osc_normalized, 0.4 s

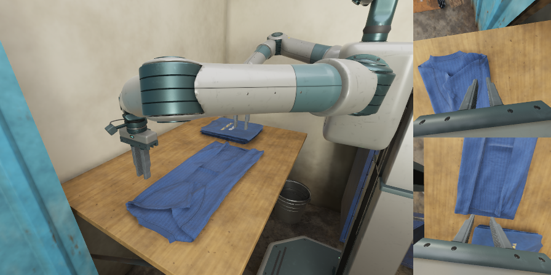R 502 -117 141, 1 0 -100, 100 1 1, 46. L 639 419 112, 0 0 -100, 100 1 0, 24. Base. Camera 110 849 538, 48 -78 -41, -85 -52 -1

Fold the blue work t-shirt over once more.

[-0.066, 0.004, -0.004, 0.004, 0.001, -0.144, 0.29, 0.006, -0.197, 0.030, -0.002, 0.002, -0.137, 0.23, 0.000, 0.000, 0.000]
